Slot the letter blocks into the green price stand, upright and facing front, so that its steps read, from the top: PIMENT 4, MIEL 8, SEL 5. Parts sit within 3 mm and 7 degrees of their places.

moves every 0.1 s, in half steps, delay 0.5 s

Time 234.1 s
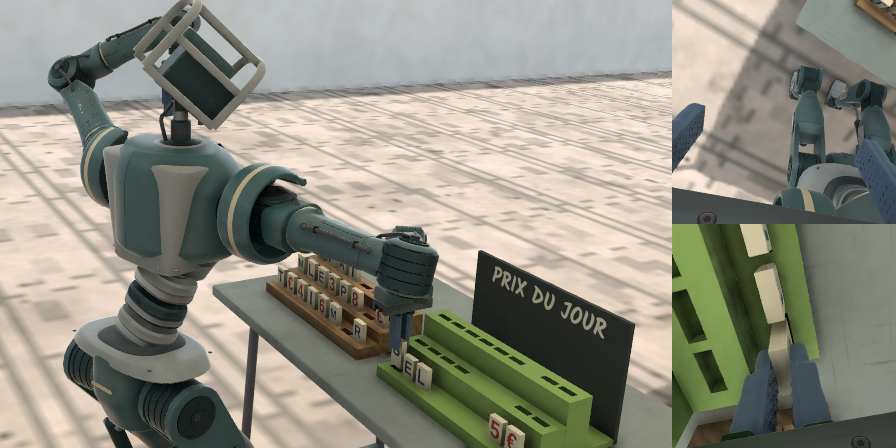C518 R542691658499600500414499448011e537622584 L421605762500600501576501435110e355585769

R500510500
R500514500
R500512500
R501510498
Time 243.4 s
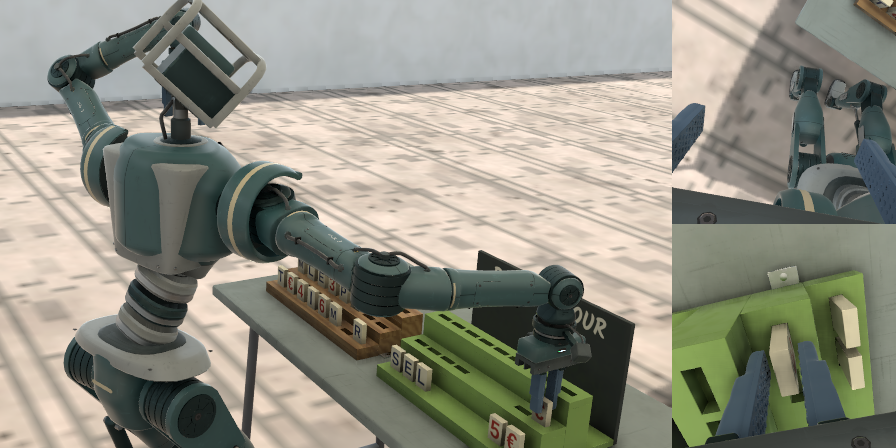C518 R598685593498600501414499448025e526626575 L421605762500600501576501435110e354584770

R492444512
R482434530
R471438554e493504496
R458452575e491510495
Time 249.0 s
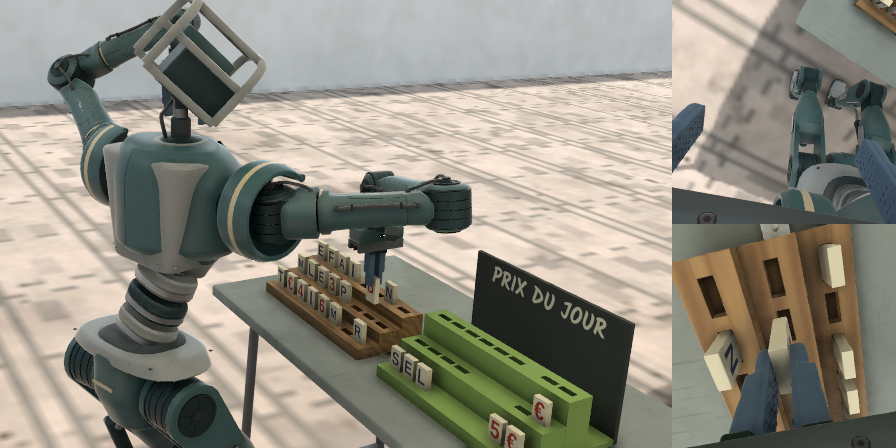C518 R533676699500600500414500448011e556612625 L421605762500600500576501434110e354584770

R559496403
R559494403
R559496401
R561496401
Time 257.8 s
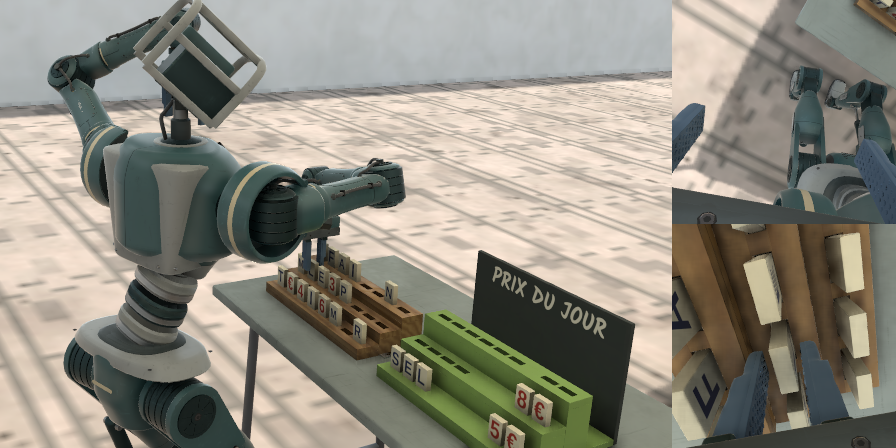C518 R497690759500600500414500449025e532619695 L421605762500600501576501435110e355584770

hold
hold
hold
hold
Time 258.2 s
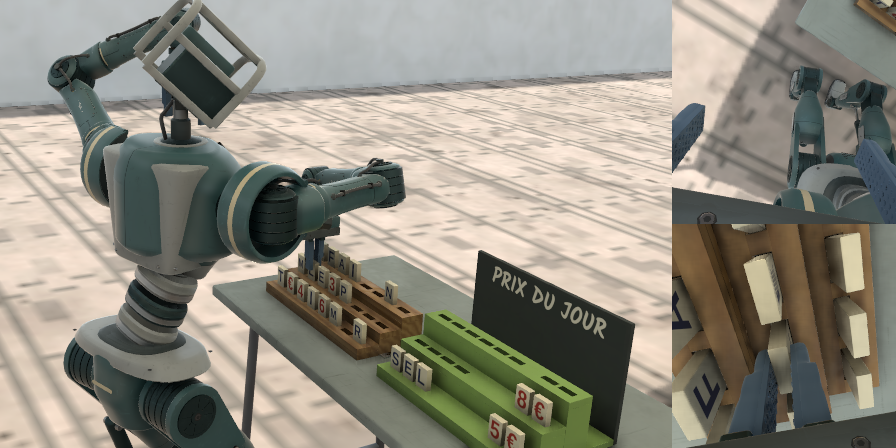C518 R497690759500600500414500449011e532619695 L421605762500600501576501435110e355584770

R500496500
R500488500
R500470500
R500452500
R501428498
R504414495
R513422479
R525444458e531460461
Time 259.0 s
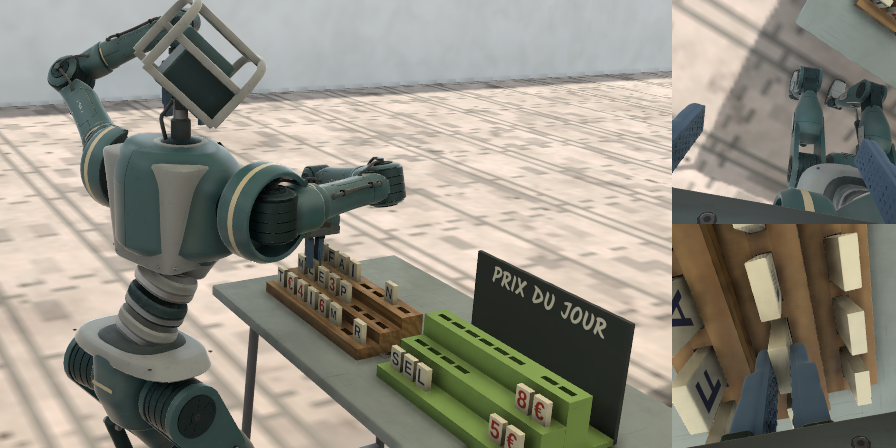C518 R497687759500600500414500449011e532618694 L421605762500600501576501435110e355584770

R541470433
R553488416
R556500404
R556504404
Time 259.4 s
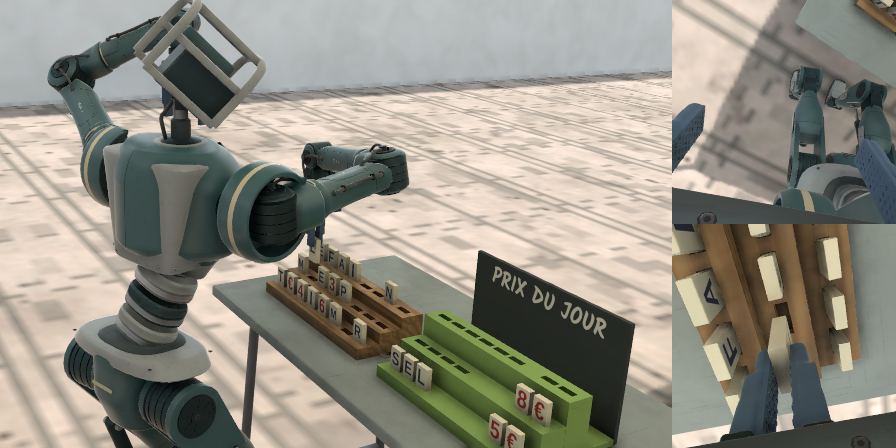C518 R498671757500600500414500448011e534610692 L420605762500600501576501435110e355584770

R558506405
R558504405
R559504403499500502500
R558504405
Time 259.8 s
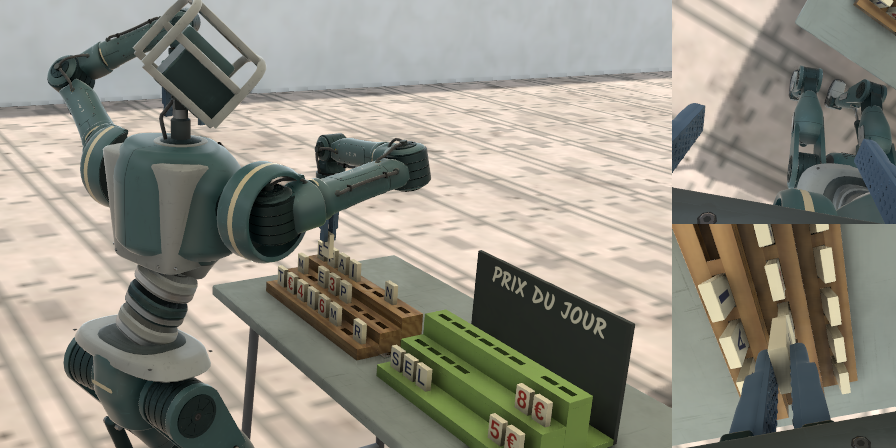C518 R508667741500600500414500449011e545605676 L421605762500600500576501435110e354584770

R558504405e515506388
R558504405e505504387
R556504404
R556504406
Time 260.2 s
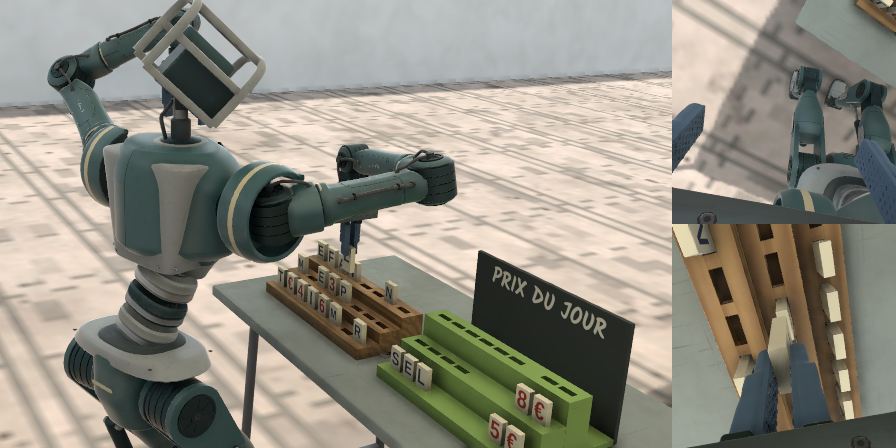C518 R520668721499600500414500449011e555607654 L421605762500600500576500435110e354584770

R558502405
R558502405
R559502403
R559504403
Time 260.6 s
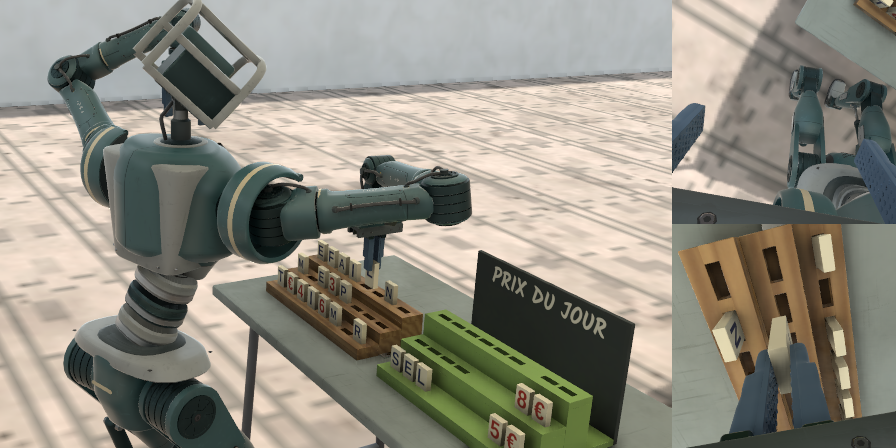C518 R532669701499600500414499449011e556609629 L420605762500600500576500435110e355585769

R558504405
R558504405
R559504403
R557506402498500499500
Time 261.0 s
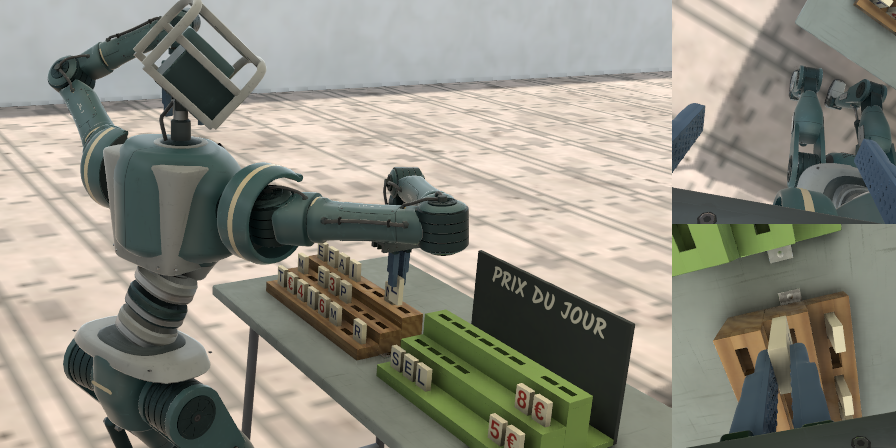C518 R544669681498600500414499448011e551615605 L421605762500600501576500435110e355585769

R556512404
R555518408
R547526422499500498500e460520467
R535534440e473516479
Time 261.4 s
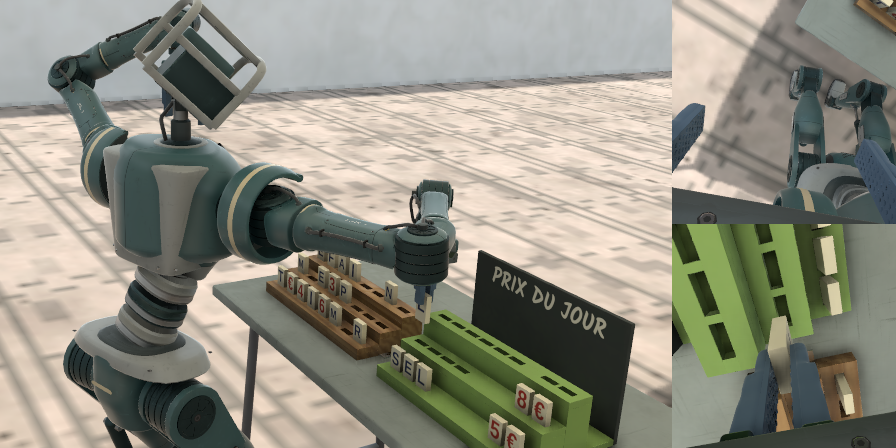C518 R556670661498600501414498448011e540621587 L421605762500600500576500435110e355585769

R521534465
R509530484
R503516497
R500506500
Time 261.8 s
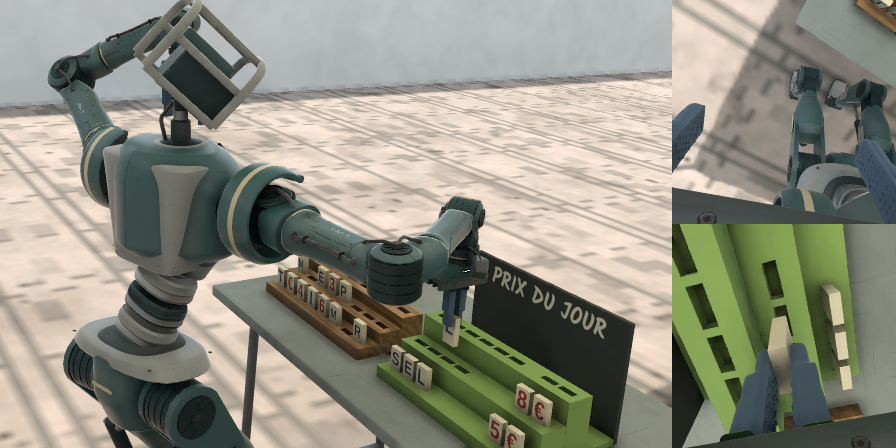C518 R567674643498600501414498449011e530624578 L421604762500600501576501434110e355584769

hold
hold
hold
R500502500
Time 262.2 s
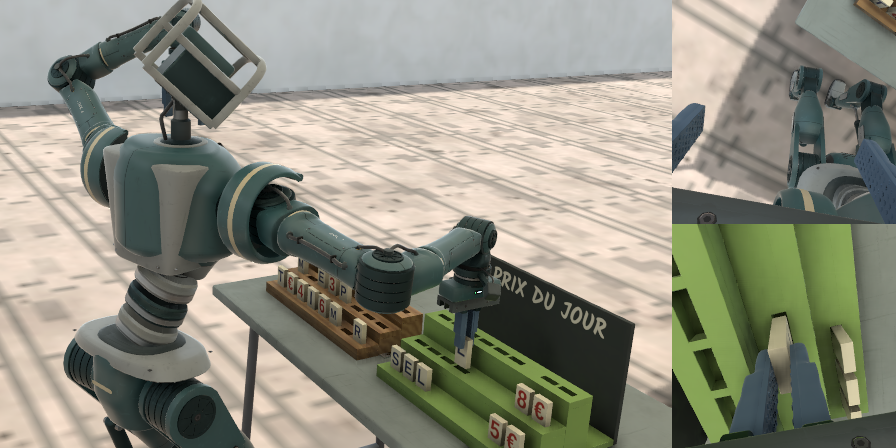C518 R570680638498600500414499448011e527625576 L421605762500600501576501435110e355584769

R500506500
R500508500
R500510500
R500510500
R500510500
R498512499
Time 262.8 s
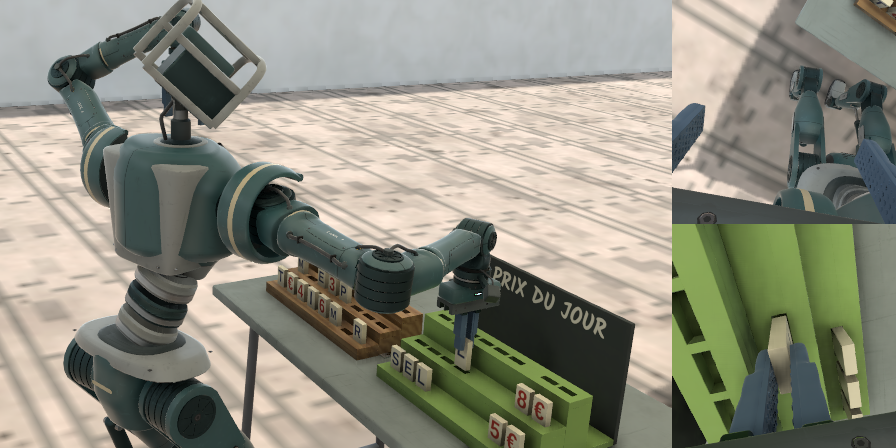C518 R570681638498600500414499449011e527625576 L421605762500600501576501435110e355584769

R500512500
R500510500
R500510500
hold
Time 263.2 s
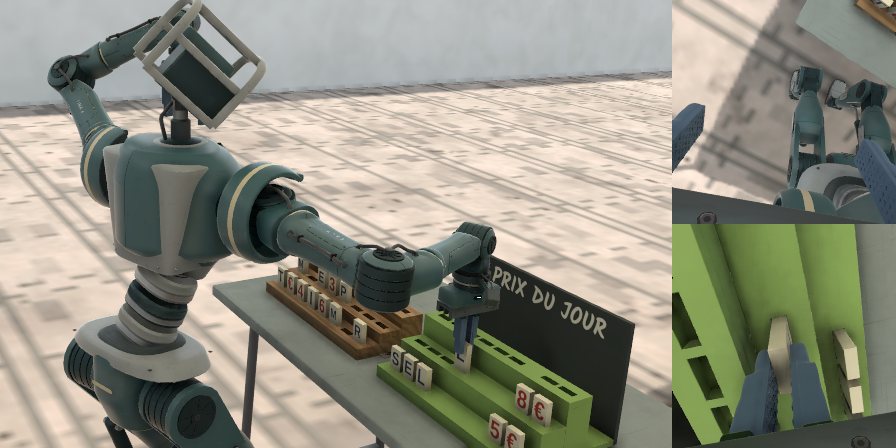C518 R570682638498600500414499449011e527625576 L420605762500600501576501435110e355584769

hold
R498502499
hold
R498502499499500502514
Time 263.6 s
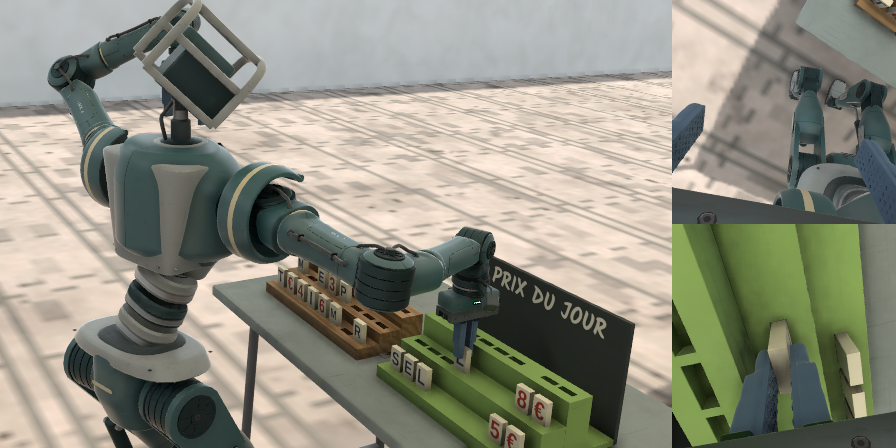C518 R570685638498600501414499449011e527625576 L421605762500600501576501435110e355584769

hold
R500500500
hold
hold
R502496501
